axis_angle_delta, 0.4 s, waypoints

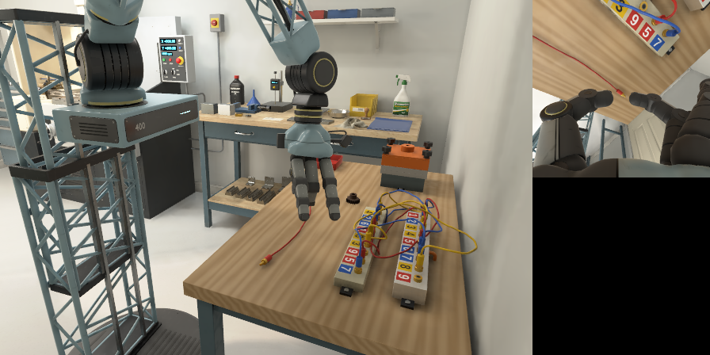R 583 -44 1021, 0 -12 -99, 47 -88 11, 24, tips 0 -25 158, 30 124 157, 0 23 160, -30 124 157. Base. Camera 752 -766 1350, -31 88 -35, 94 33 0

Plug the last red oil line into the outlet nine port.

position: -3.2 -2.8 -1.9; rotation: -0.40 0.40 0.82 25.5; gripper: 2.4; thumb: 0.0 0.0 0.0; index: 0.0 0.0 0.0; middle: 0.0 0.0 0.0; ring: 0.0 0.0 0.0
base: 0.0 0.0 0.0
